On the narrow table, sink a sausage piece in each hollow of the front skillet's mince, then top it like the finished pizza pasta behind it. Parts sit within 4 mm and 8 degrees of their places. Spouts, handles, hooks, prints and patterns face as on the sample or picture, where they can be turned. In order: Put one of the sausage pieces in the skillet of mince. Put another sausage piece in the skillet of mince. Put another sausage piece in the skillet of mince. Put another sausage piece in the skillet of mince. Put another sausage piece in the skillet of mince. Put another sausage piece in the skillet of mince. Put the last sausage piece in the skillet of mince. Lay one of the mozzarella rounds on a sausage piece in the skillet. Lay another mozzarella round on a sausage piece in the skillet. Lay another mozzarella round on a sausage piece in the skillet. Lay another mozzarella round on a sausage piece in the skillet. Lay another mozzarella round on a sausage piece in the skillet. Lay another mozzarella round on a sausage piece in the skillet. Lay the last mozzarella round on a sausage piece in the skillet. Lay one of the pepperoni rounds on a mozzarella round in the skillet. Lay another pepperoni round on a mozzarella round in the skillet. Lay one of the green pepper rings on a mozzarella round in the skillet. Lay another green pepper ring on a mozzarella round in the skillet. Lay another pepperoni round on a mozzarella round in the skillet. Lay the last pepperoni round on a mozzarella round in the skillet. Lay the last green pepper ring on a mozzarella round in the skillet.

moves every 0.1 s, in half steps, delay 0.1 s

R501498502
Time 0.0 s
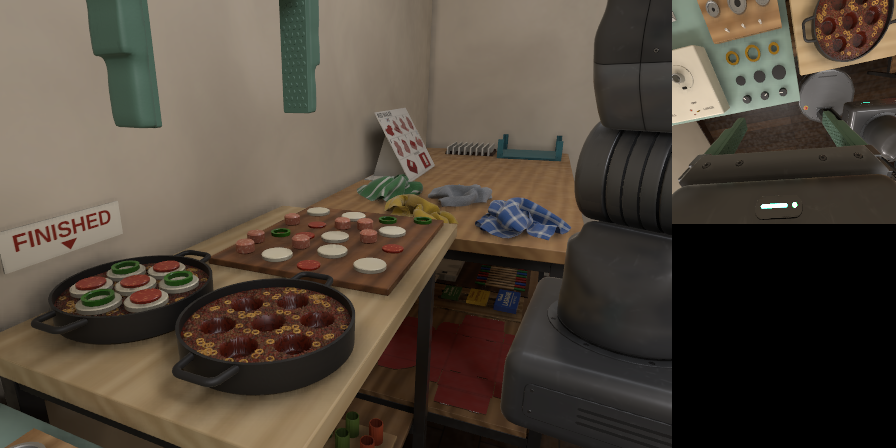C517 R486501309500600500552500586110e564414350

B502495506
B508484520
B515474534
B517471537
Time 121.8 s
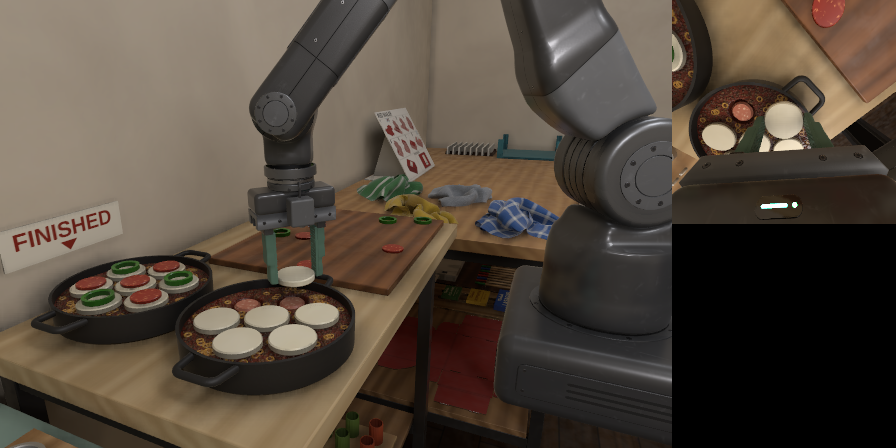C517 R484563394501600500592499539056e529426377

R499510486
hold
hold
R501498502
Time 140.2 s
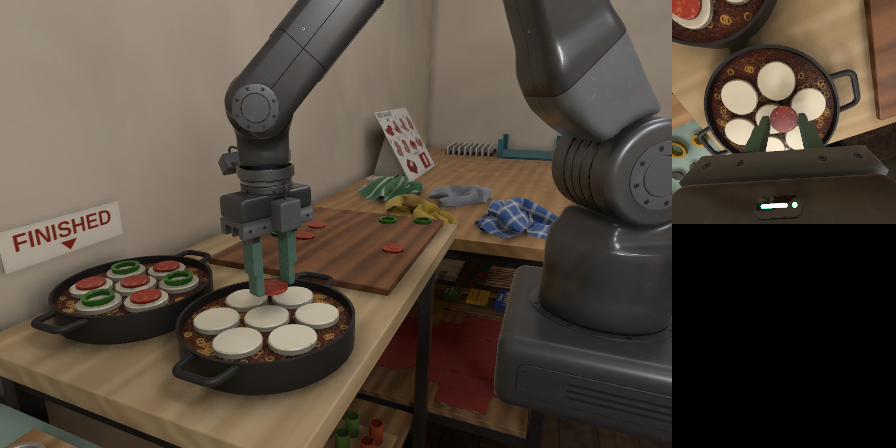C517 R477561381500600500568500573041e529426370

R499510486
hold
hold
hold
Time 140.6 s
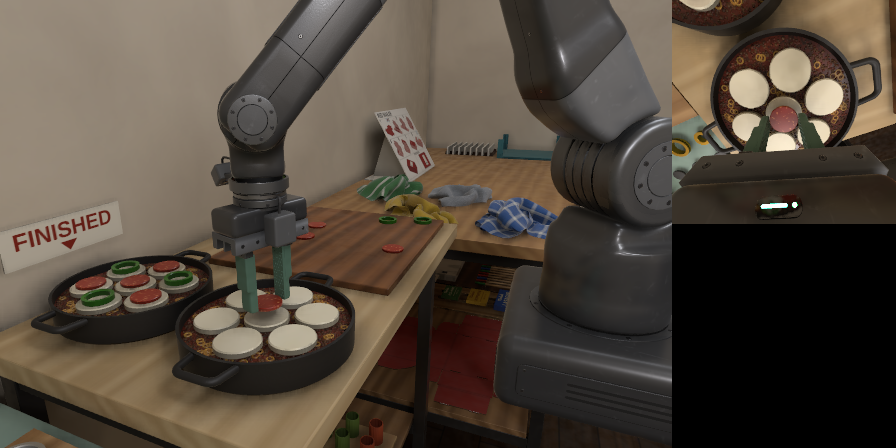C517 R477562378500600500568500573041e528427369

hold
hold
R503498503
hold
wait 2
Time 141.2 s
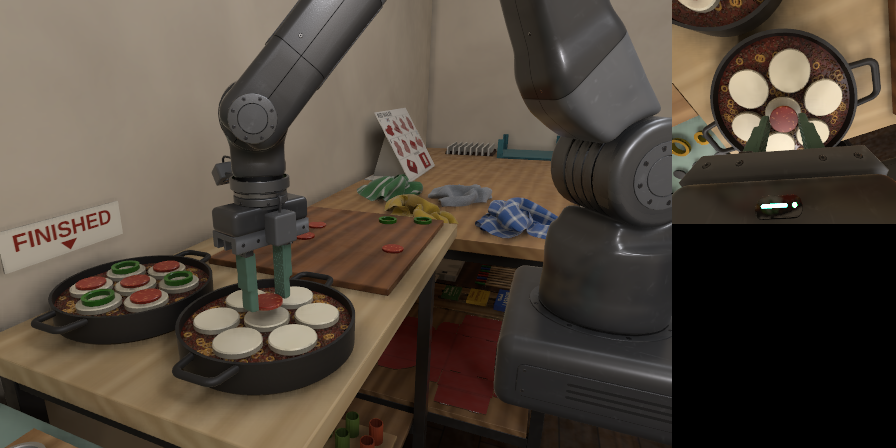C517 R477562378500600500568500573041e528427369

R503508500
R503518500
R502518499
R502514499500500500506
hold
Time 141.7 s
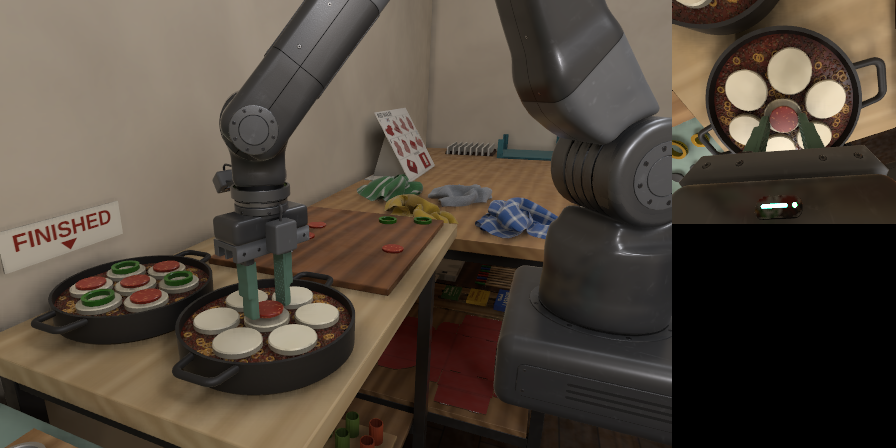C517 R477566378500600500568500573041e525429368

R501500502
hold
hold
hold
R504484502
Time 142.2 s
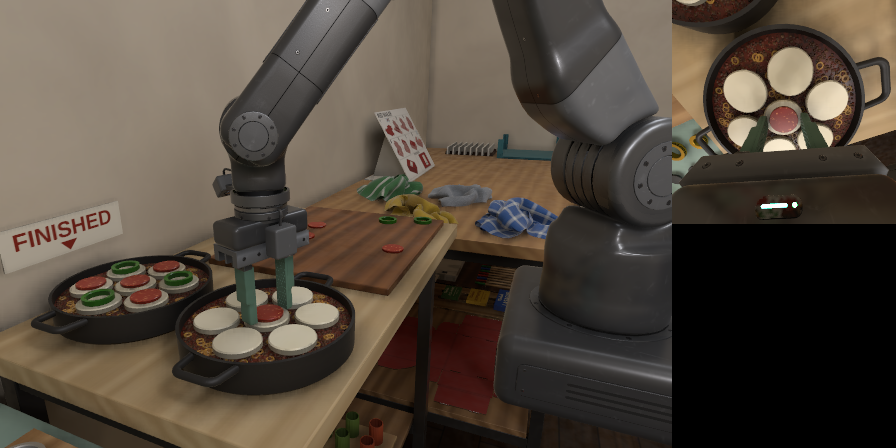C517 R477566378500600500568500573047e525429368

R508470509500500500509
R522476533
R538488559
R551496577
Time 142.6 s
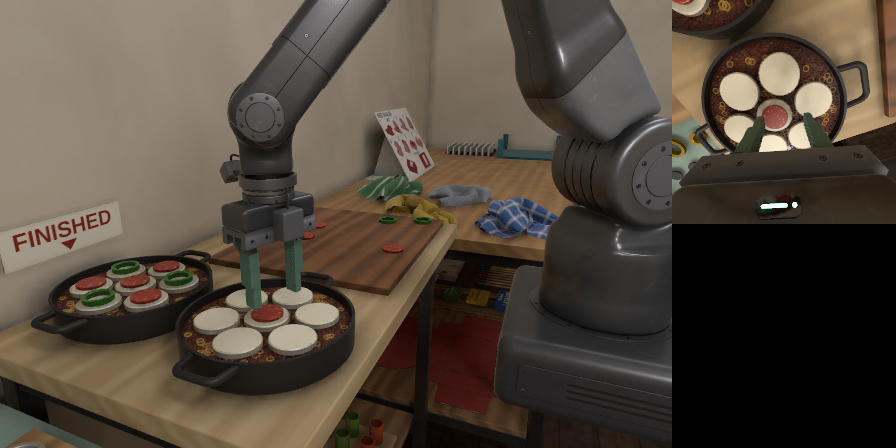C517 R481562385500600500568500573056e530425373

R558498587
R559498591
R559498591
R559500591
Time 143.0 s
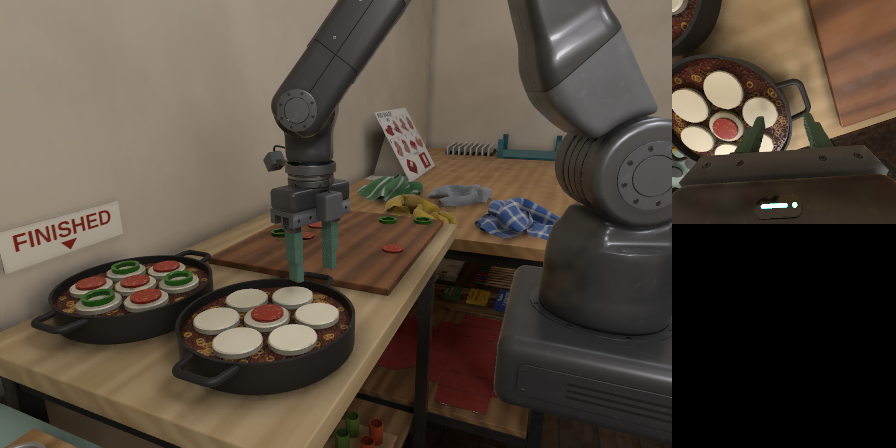C517 R494562404500600499568500573056e535423383

R559500591
R558500592
R559500591
R559498591
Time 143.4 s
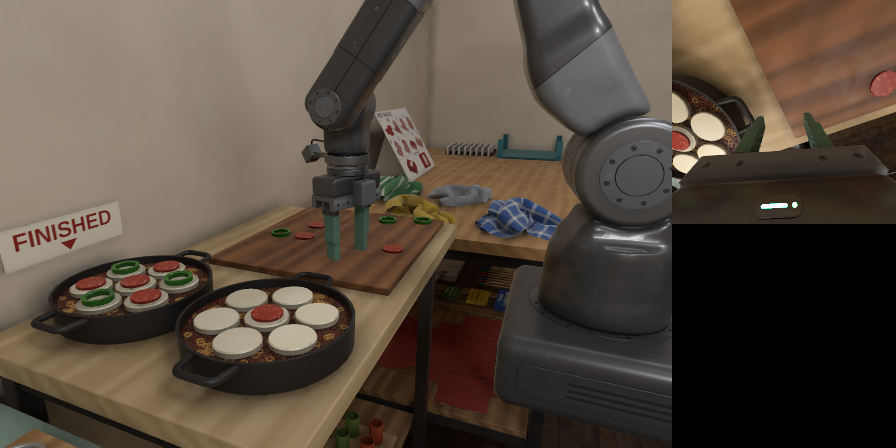C517 R507562425500600499568501573056e540422394

R559498591
R557500591
R557504588
R552512579
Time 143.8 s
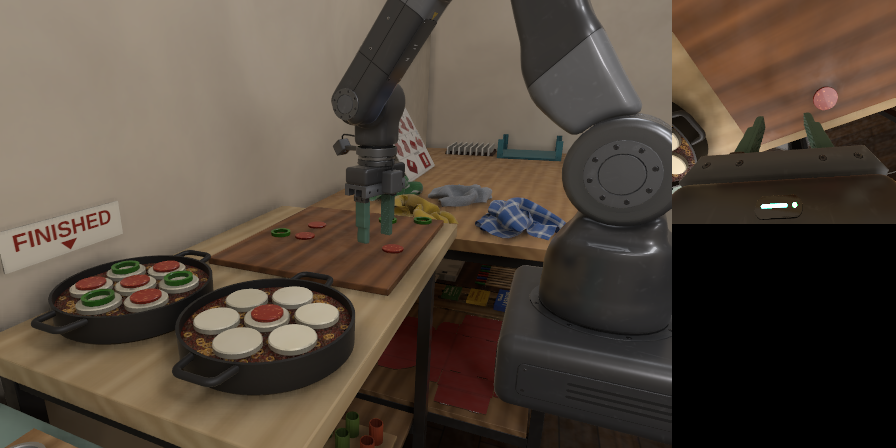C517 R520562445500600499568501573056e544423406

R542518567
R527524545
R513528523
R506518508
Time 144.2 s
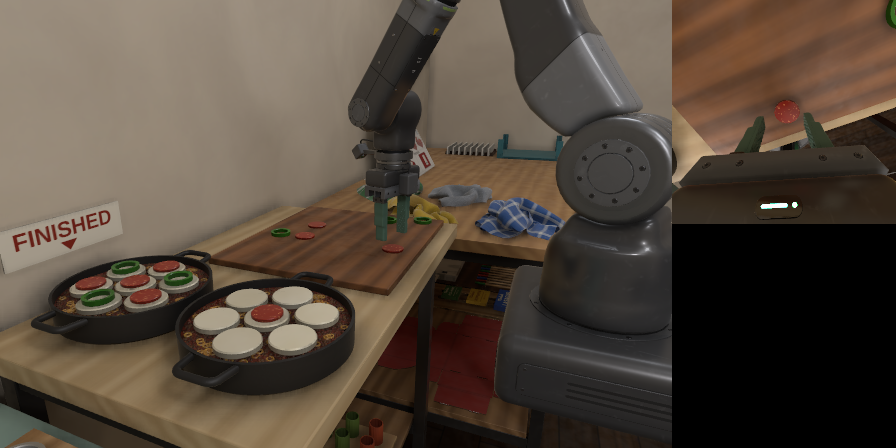C517 R526567455500600499568500573056e543427416

hold
hold
hold
hold
hold
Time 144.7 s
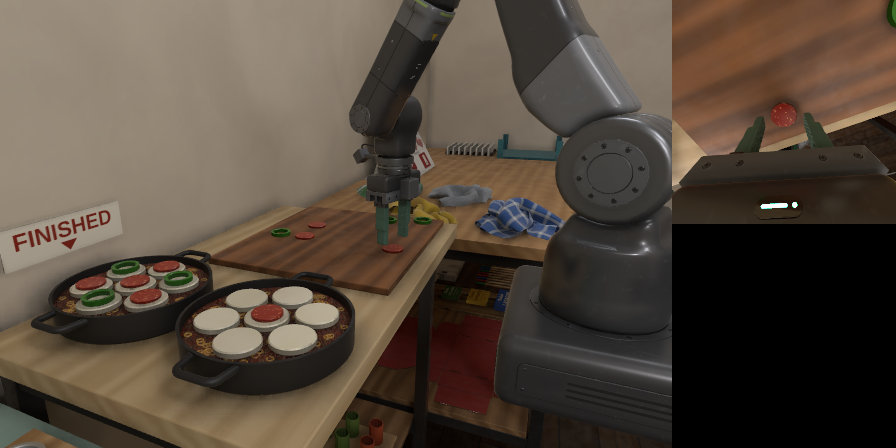C517 R526568455500600500568500573056e543427416

R500498497
R499498496
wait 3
R504512499500500500497
R504522499
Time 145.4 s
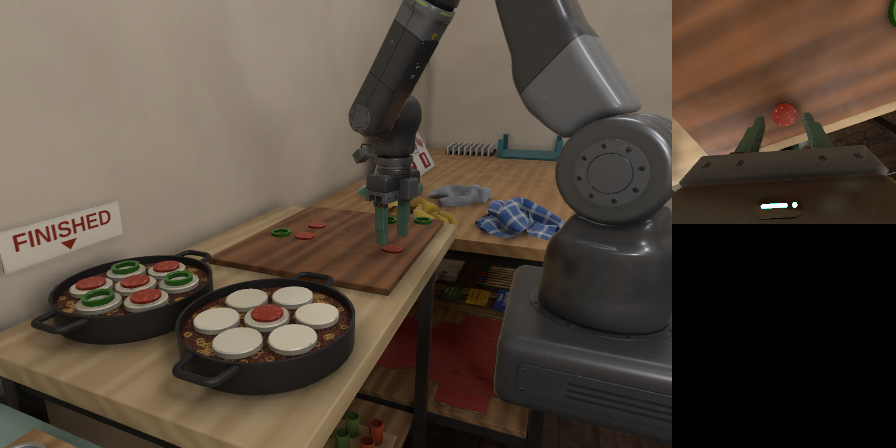C517 R526568455500600500568500573056e542428417

R503522500
R502516499501500502497
R502508499
R503502497500500500497
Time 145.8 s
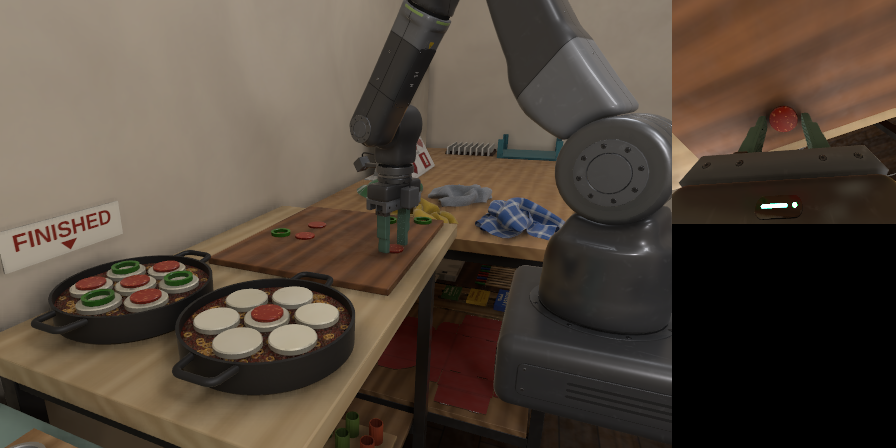C517 R527573455500600500568500573050e540430419

hold
R500498497500500500497
hold
R502498499500500500497
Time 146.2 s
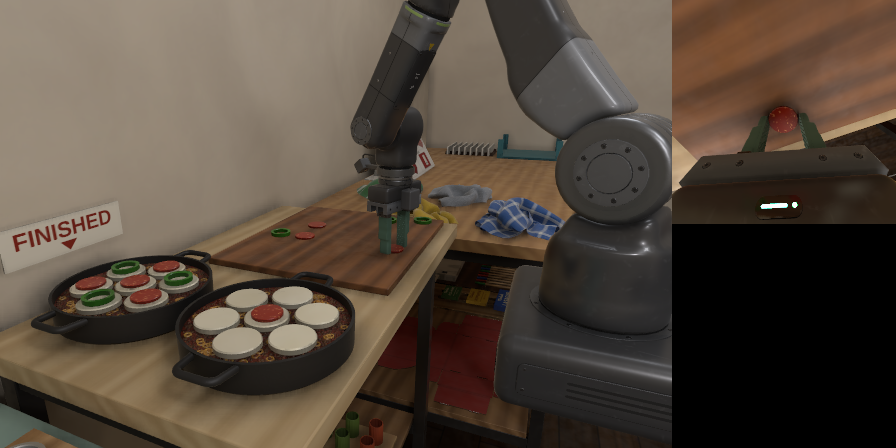C517 R527573455500600500568500573044e540430419

R502500499
hold
hold
R499484498
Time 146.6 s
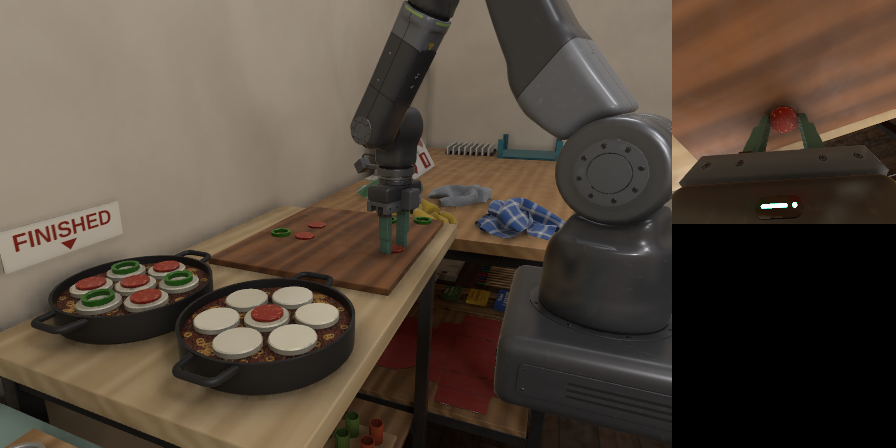C517 R527573455500600500568500573041e540430419

R499466496
R495450481
R487444462
R472454435
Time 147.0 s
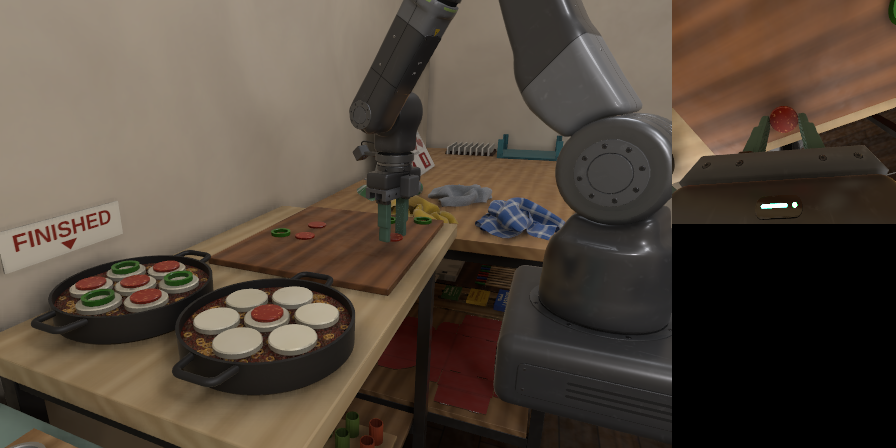C517 R525563451500600500568500573041e546424411

R463472414
R458488405
R458498402
R458500402
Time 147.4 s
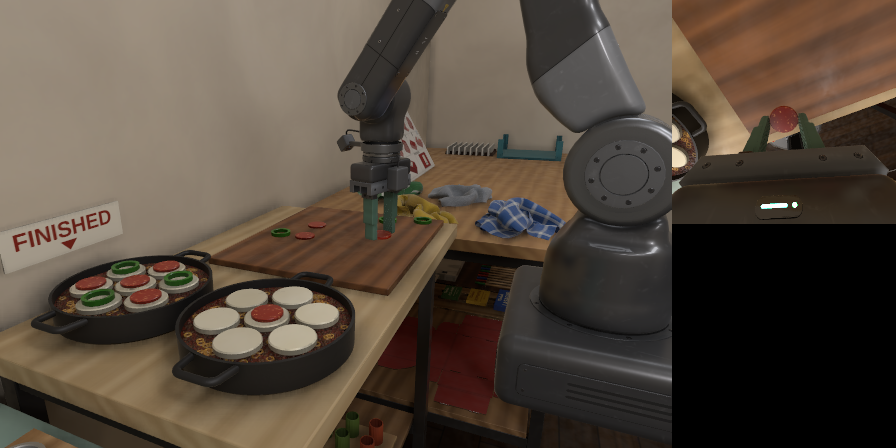C517 R516560431500600500568499573041e545420397

R458500402
R458500402
R455500402
R455500402
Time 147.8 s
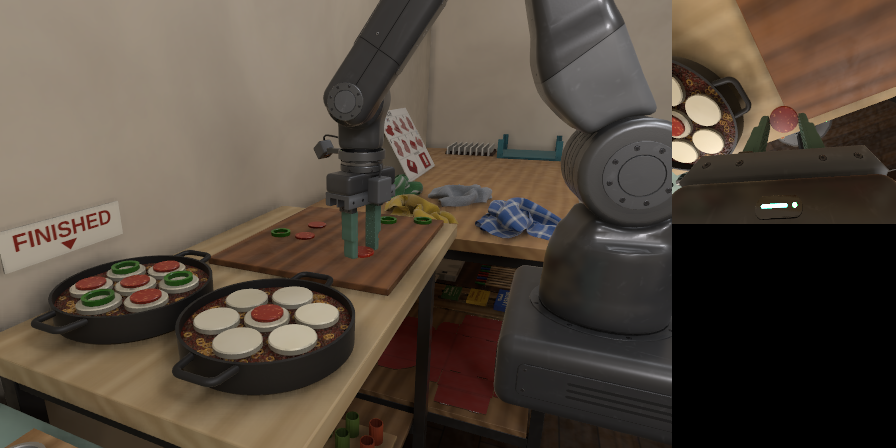C517 R506560410500600501568499573041e543419385

R458500402
R458500402
R457500404
R457500404
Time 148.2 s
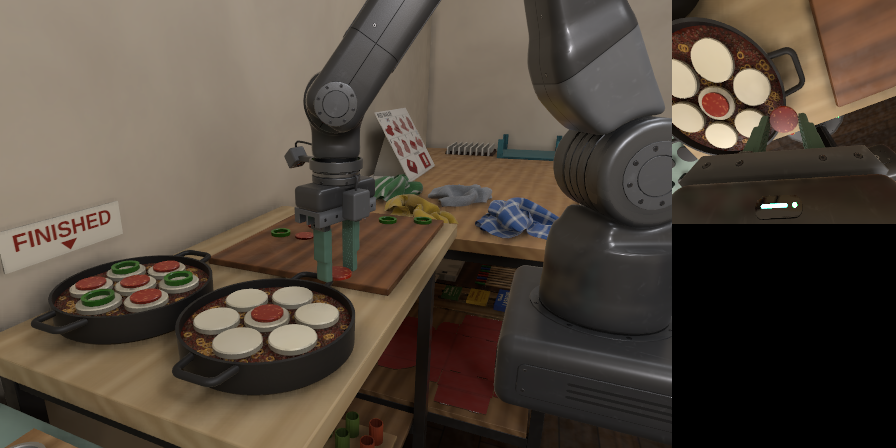C517 R497560388500600501568499573041e540420374

R457500404
R461504412
R467508426
R475512448
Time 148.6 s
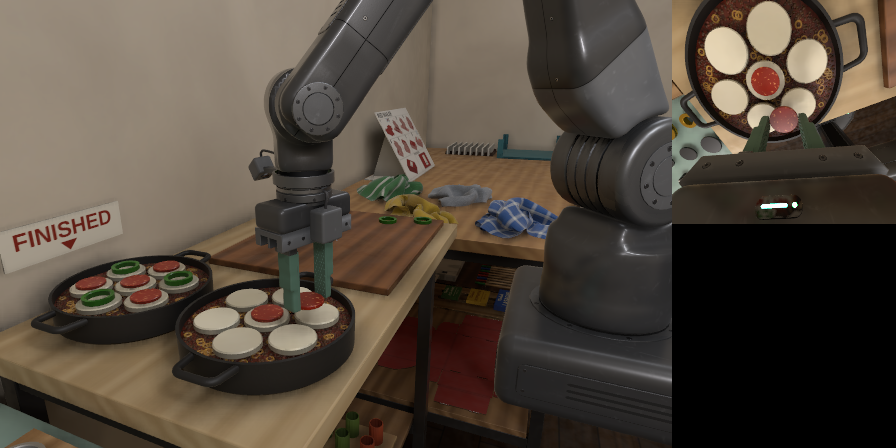C517 R488560369500600501568499573041e536423365

R486514467
R494510484
hold
hold
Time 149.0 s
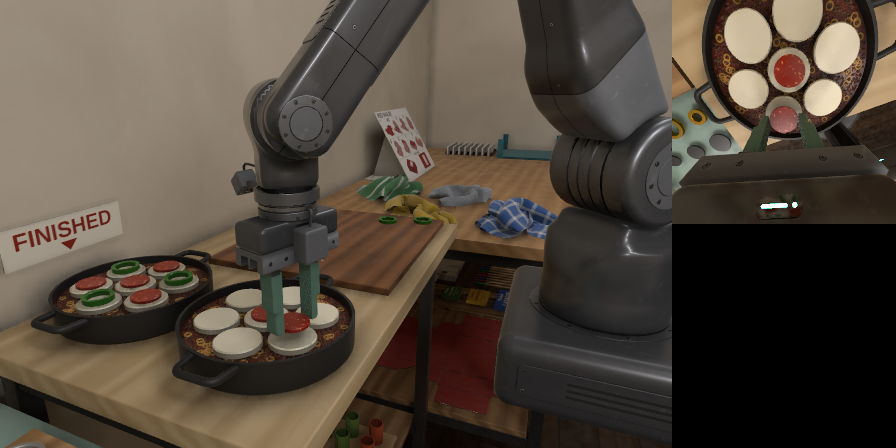C517 R486563364500600500568500573041e534424362

hold
hold
hold
R502500506
hold
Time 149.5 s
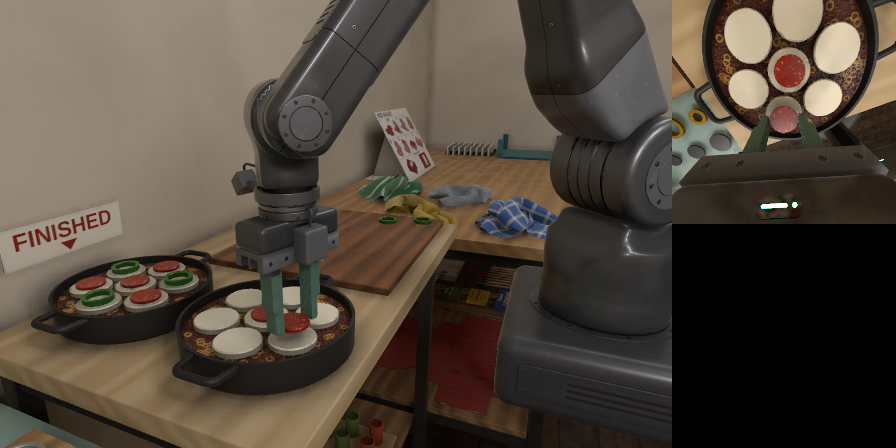C517 R486563365500600500568500573041e534424362

hold
hold
R502508499
R500516497
R502516499
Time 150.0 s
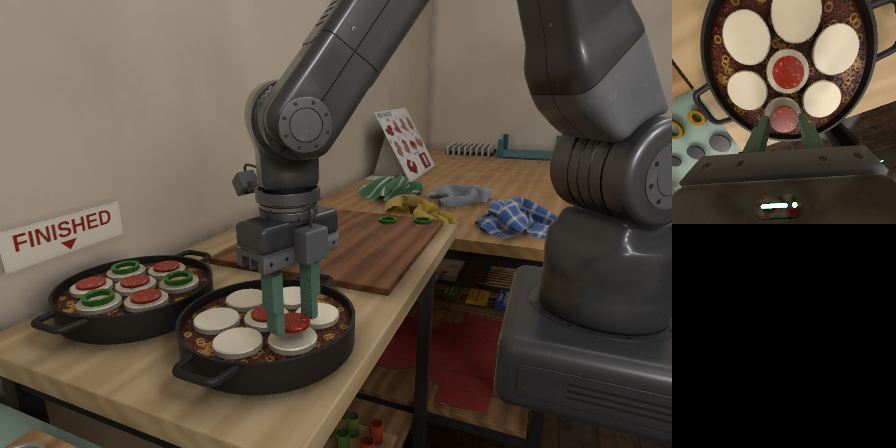C517 R486564365500600500568500573041e532426362

R501512502500500500506
R501506502
hold
hold
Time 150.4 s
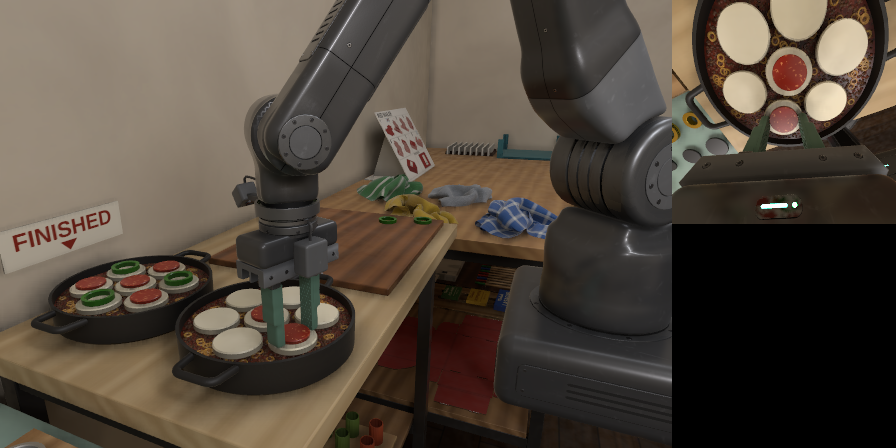C517 R486566365500600500568500573047e530426361

hold
hold
R503484503
R500470510500500500508
R496476539
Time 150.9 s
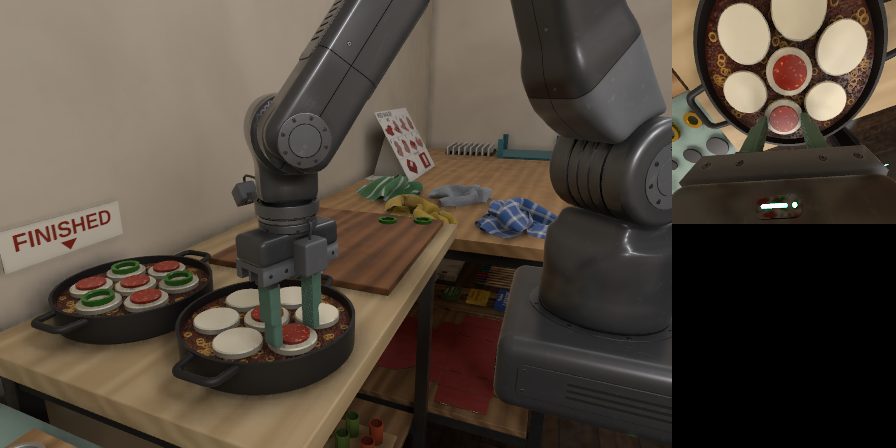C517 R486564365500600500568500573047e533425362

R490488570
R487494594
R486498605
R487500610
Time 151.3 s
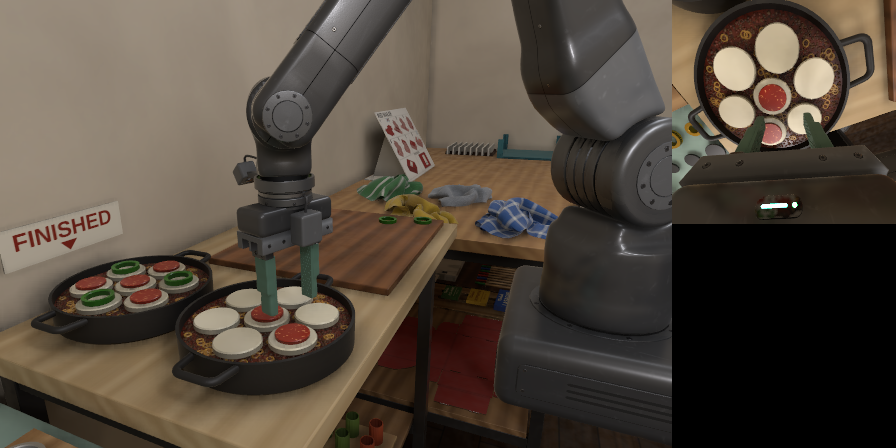C517 R483561382500600500568500573055e531425373

R487500610
R487498610
R485498608
R485500608
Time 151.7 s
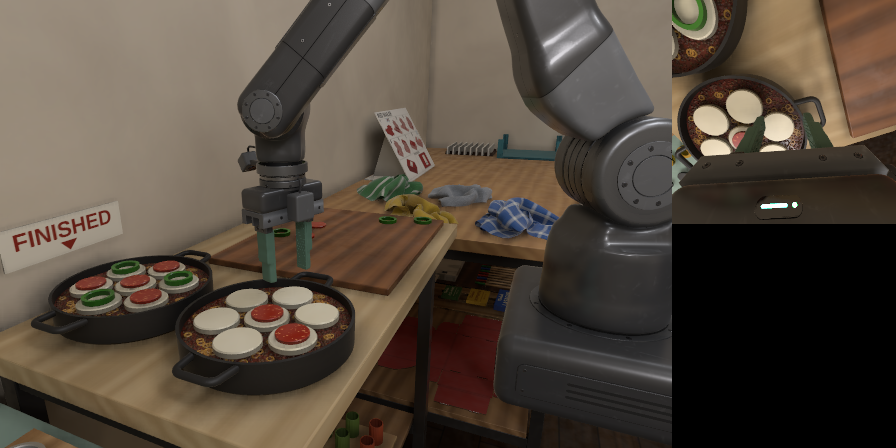C517 R480562406500600499568500573055e527427385

R484500609
R485500608
R485498608501500502500
R487498607
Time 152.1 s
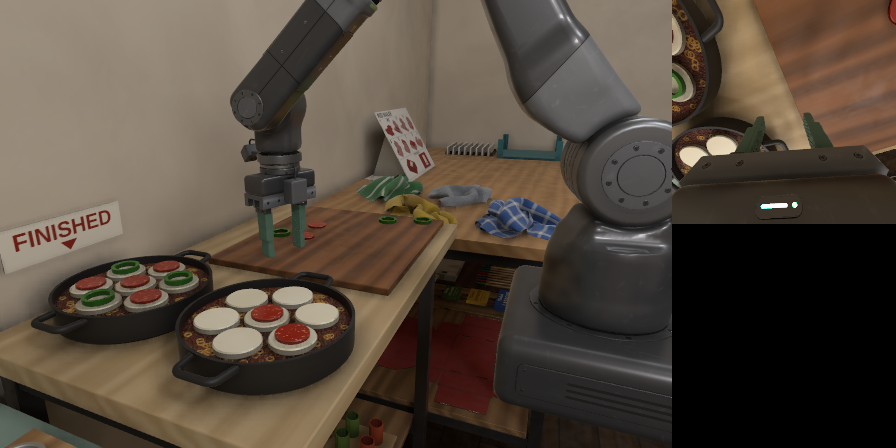C517 R477562430500600499568500573055e524432399

R487498607
R485500608
R485500608
R484500606
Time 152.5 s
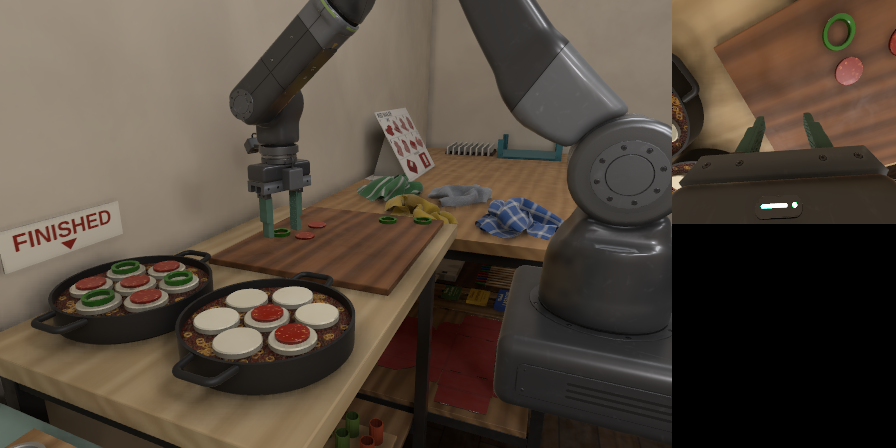C517 R473562454500600499568500573055e521438412

R484502604
R488510593
R491518577
R492524550
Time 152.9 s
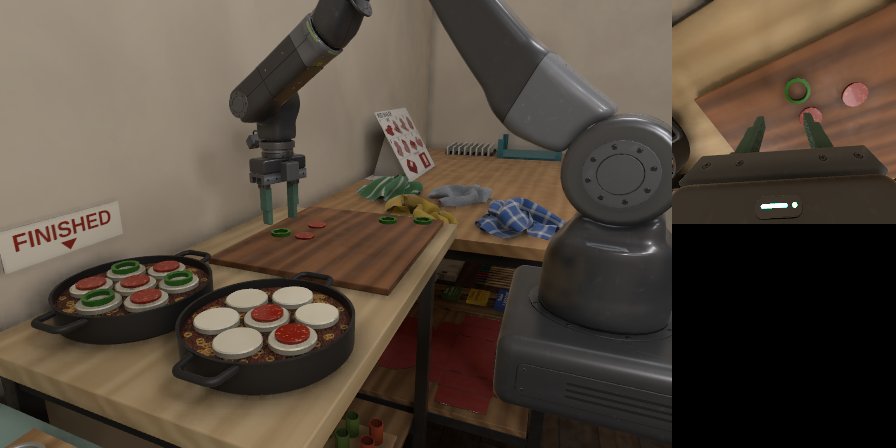C517 R470564476500600499568500573055e518447424

R495526525
R498516507
hold
hold
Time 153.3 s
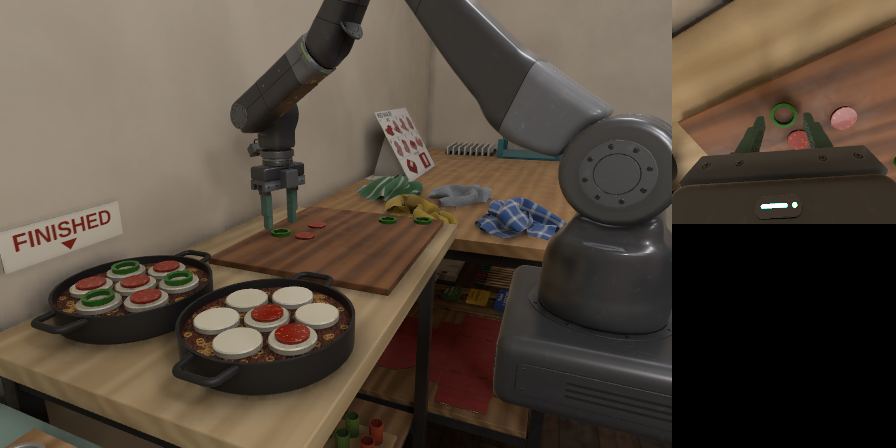C517 R469568482500600500568500573055e516451427

hold
R502498499
R502498496
hold
hold
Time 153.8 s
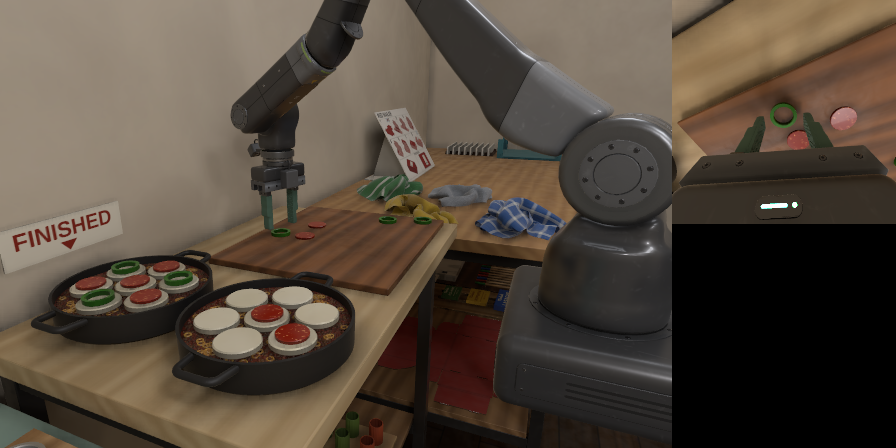C517 R469568482500600500568500573055e516451427

hold
R500510497500500500497
R500520497
R502520499
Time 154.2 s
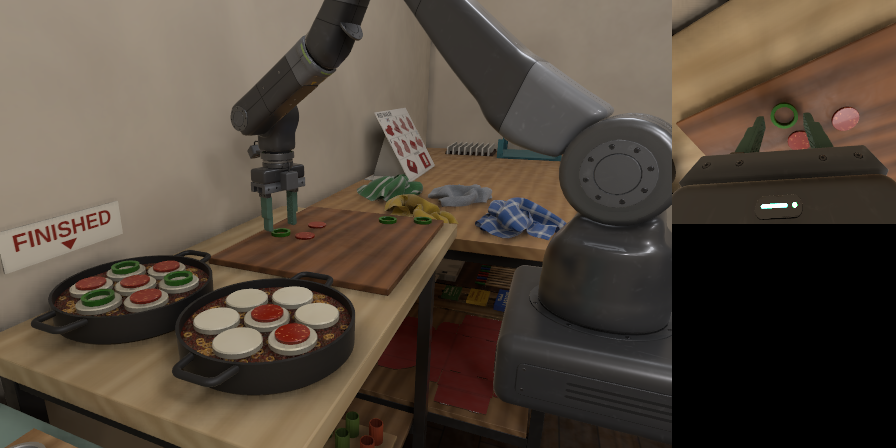C517 R469570481500600500568500573055e515452427

R502514499
R503508497500500500497
hold
R502498499500500500497
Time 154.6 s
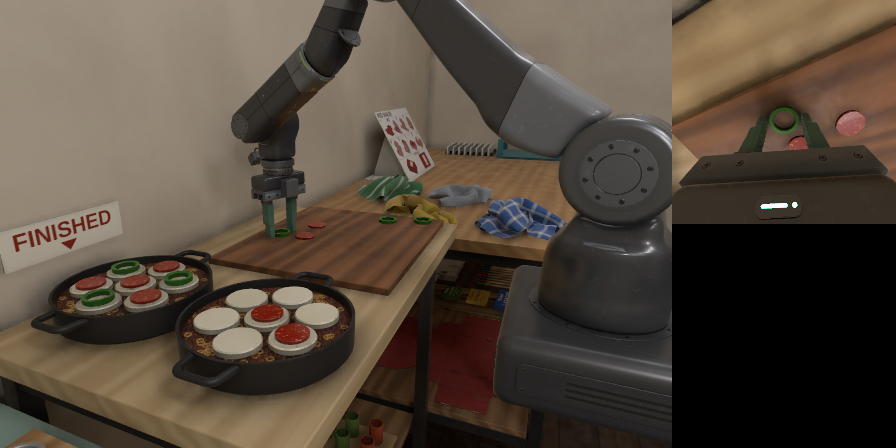C517 R469573481500600500568500573049e514453428

hold
R502498499500500500497
hold
R500498497500500500497
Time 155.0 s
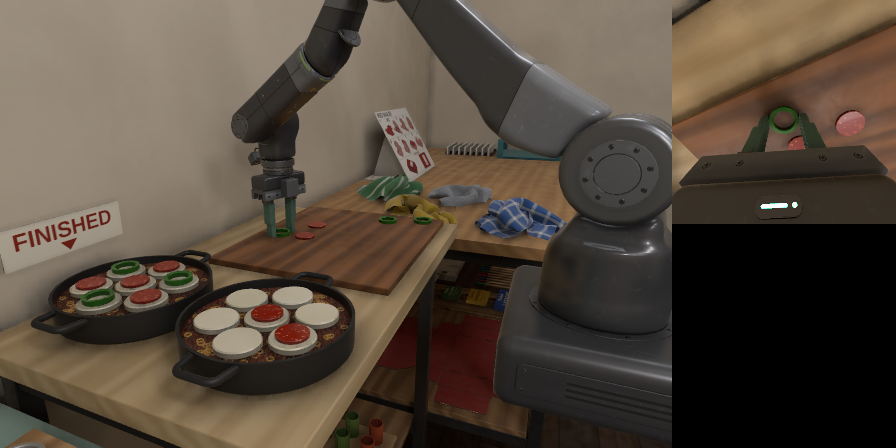C517 R469573482500600500568500573043e514453428

hold
hold
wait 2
R502484499
R502468496
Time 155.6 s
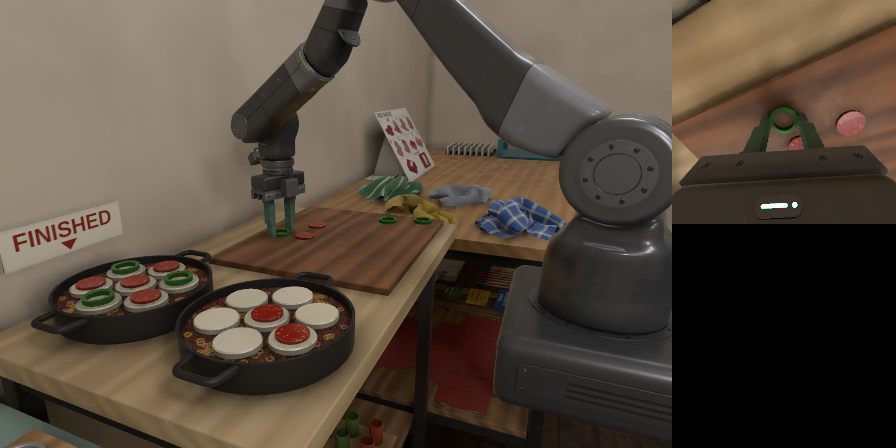C517 R469572481500600499568500573040e515453427

R504450483
R509444464
R516452438
R521470415
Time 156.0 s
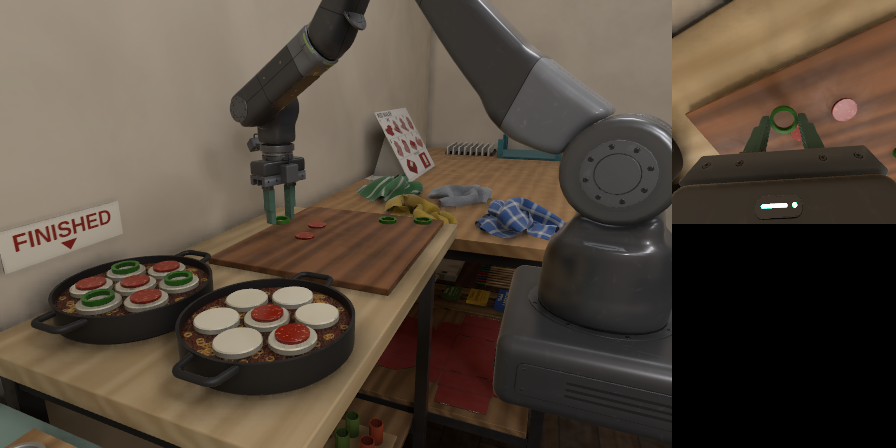C517 R470562476500600500568500573041e519444421

R524484403
R524494400
R525498402
R525500402
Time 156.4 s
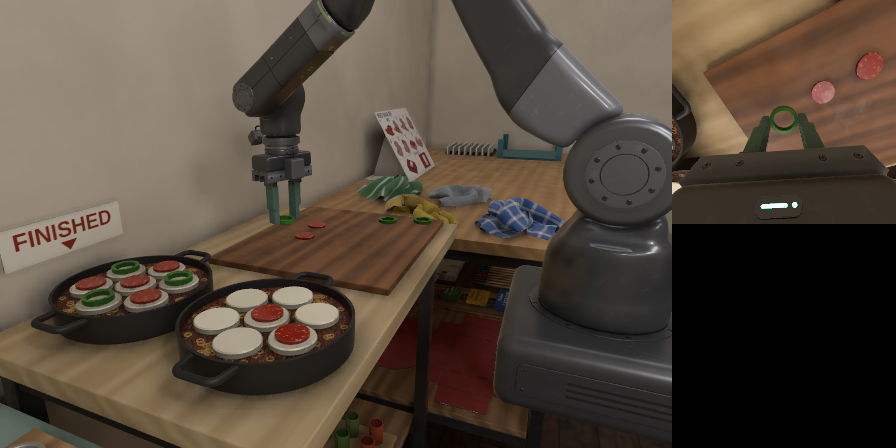C517 R475559455500600500568500573041e524435408

R525498402500500500500
R525498402
R524498403
R524500403
